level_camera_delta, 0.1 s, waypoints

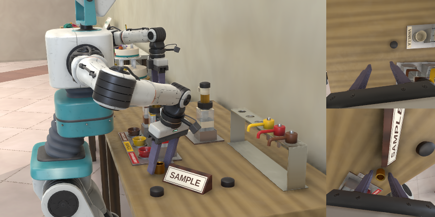R -27 524 1284, -24 94 25, -73 0 -69, 56. L -30 421 1822, 0 100 0, 35 0 -94, 69. Base. Camera 1364, -1 25 97, 100 3 0

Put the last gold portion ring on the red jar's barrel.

R501501500500500500460
